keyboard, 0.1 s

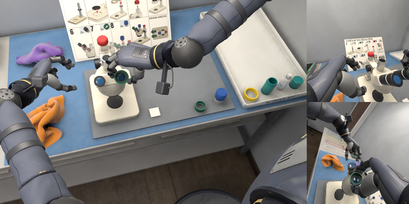R -76 597 442, -33 94 11, -89 -35 29, 35, tips 15 22 124, 24 71 125, 6 72 125, -10 43 56, -22 42 51. L -234 636 469, 57 75 34, 25 24 -94, 56, tips 15 -11 124, 24 -82 126, 6 -83 126, -10 -40 66, -21 -39 60. Base. Camera 1671, 2 86 52, 100 -2 0

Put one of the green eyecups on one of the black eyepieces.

R> f1 w1 x15
